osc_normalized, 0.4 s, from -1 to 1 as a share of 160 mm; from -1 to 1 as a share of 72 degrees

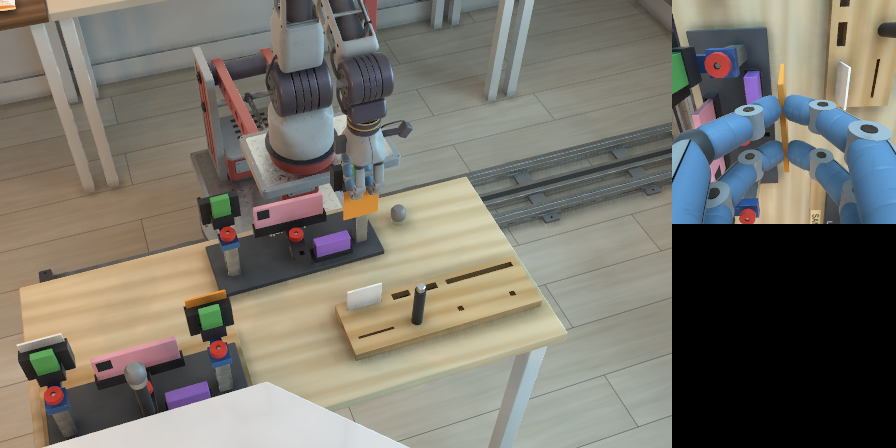R 708 -7 251, 1 0 -100, 100 -3 1, 0, tips 18 -8 146, 18 7 146, -18 8 146, -18 -7 147. Base. Camera 1684 -419 1311, -63 23 -74, 35 94 0

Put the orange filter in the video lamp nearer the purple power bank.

[-0.587, 0.106, 0.219, 0.000, -0.002, 0.000, 1.00, 0.000, 0.000, 0.000, 0.000, 0.000, 0.000, 0.000, 0.000, 0.000, 0.000, 0.000, 0.000, 0.000, 0.000, 0.000]
